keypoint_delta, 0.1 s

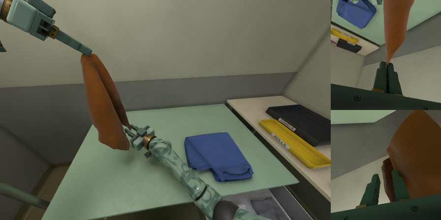R -181 421 381, -81 4 59, -59 0 -81, 25. L -227 60 353, 60 67 43, -58 -1 81, 2. Base. Head -8 38. Camera 1427, 0 62 79, 100 0 0

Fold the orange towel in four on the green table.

R500501500497499497503499505 L500500500497500504502500496 B500500500
